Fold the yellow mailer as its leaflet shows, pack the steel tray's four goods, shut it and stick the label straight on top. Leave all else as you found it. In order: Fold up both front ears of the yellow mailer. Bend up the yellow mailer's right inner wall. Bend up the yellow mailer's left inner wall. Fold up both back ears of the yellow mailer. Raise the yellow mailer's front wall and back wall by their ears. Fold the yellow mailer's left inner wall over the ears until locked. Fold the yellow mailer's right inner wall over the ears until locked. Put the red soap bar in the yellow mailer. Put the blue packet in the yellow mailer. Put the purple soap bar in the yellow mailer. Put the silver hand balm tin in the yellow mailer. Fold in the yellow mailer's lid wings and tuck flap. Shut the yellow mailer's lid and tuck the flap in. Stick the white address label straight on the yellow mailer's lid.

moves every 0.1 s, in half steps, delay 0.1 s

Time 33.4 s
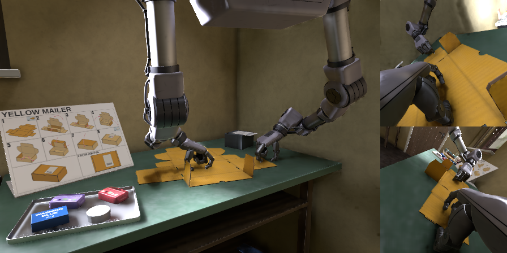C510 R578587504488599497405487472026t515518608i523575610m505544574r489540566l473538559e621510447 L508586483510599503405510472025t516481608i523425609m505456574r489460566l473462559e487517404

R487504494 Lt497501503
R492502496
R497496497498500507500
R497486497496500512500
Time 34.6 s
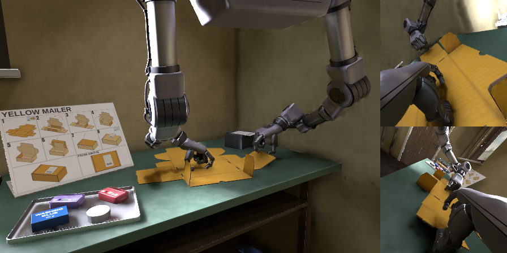C510 R574576503475597493407474473028t515516608i523575610m505544574r489540566l473538559e623510445 L508586483510599503405510472026t516482608i523425609m505456574r489460566l473462559e487517404

R442462480503500490500t500505500
R437460478502500489500 Lt496499503
R439456479501500491500 Lt496499503
R448450485t500499501
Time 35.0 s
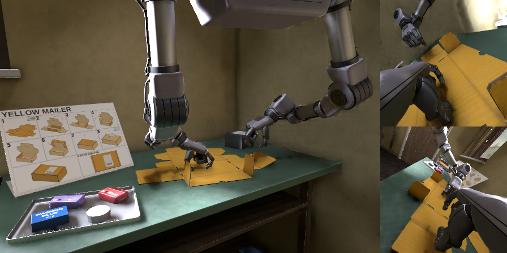C510 R563567499481598495406481472024t515520608i523575610m505544574r489540566l473538559e621511440 L507586483510599503405510472024t516480608i523425609m505456574r489460566l473462559e487517404

R451456488t500497501 Lt496502503
R457466488500500500500
R471478491
R488490496 Lt497502503
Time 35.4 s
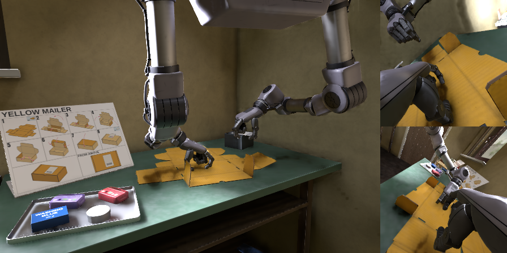C510 R552558496483599495405483472025t515519609i523575610m505544574r489540566l473538559e616514438 L507586483510599503405510472024t515480608i523425609m505456574r489460566l473462559e487517404

hold
hold
hold
hold
R527512510499500503500 Lt497502503
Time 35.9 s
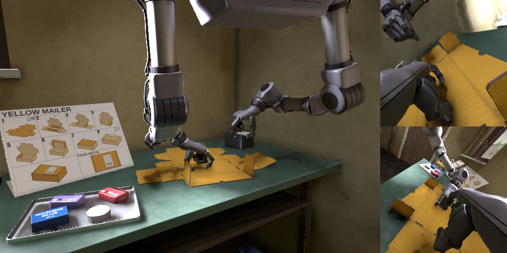C510 R551557496483598495405483472026t515518609i523575610m505544574r489540566l473538559e614514438 L508586483510599503405510472025t516480608i523425609m505456574r489460566l473462559e487517404

R555526517499500504500
R578536521498500507500
R585546525498500507500
R586554527496500508500
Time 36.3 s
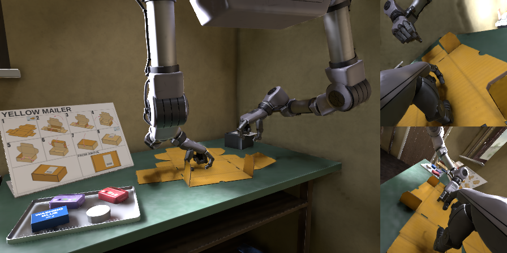C510 R560562498480598494406479473026t515518609i523575610m505544574r489540566l473538559e621511440 L508586483510599503405510472025t516481608i523425609m505456574r489460566l473462559e487517404

R578560523497500510500
R561564517499500509500
R543564512498500507500
R517554505499500504500 Lt497502502
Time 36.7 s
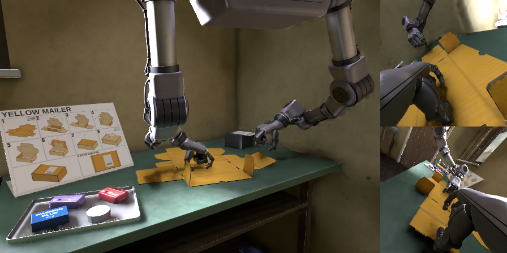C510 R576574503473596492408472473026t515518609i523575610m505544574r489540566l473538559e625509446 L508586483510599503405510472025t516481608i523425609m505456574r489460566l473462559e487517404

R496540499499500503500
R481520494
R476502492
R478486493502500499500
